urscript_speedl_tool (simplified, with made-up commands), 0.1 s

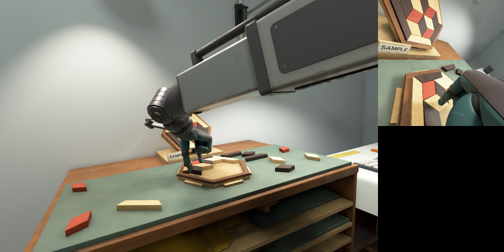R 11 191 590, 8 99 11, 60 -13 79, 22, tips 14 15 121, 15 72 123, 7 33 72, -8 29 65, -17 31 57. Base. Camera 1077, -1 13 99, 100 6 0

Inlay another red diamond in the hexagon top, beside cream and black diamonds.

speedl(in_tool([0.115, -0.110, -0.037, 0.06, 0.02, -0.29]), a=5)
rq_move(160)
set_thumb([0.000, 0.000, 0.000])
set_index([0.000, 0.000, 0.000])
set_middle([0.000, 0.001, 0.016])
set_ring([-0.005, 0.009, 0.018])
set_little([-0.001, 0.004, 0.021])
set_base([0.000, 0.000, 0.00])
